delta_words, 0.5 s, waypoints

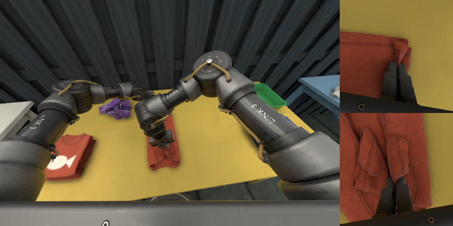R -20 575 256, 20 98 3, 97 -20 14, 4. L -28 587 530, 49 81 31, 86 -51 -2, 3. Base. Camera 1418, 0 76 65, 100 0 0

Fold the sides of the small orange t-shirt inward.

R right 0 tipaway 0 open 19 L right 0 tipaway 0 open 22 B500500500
